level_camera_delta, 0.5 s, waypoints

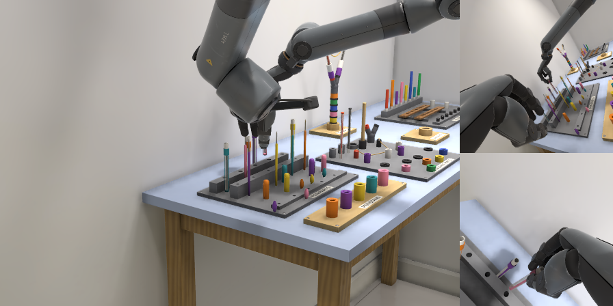R 81 354 1550, -1 100 0, -90 -1 44, 5, tips 17 36 123, 24 57 124, 6 57 125, -13 41 61. L 55 283 1094, 10 86 50, 8 50 -86, 14, tips 17 -32 124, 25 -62 124, 6 -62 125, -14 -63 121. Camera 491, 0 28 96, 100 1 0

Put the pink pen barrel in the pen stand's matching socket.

R586475453501475501495t500505499i500497499m500497499r500500499 L500500500500500500499t500500499i500500501m500500500r500500500
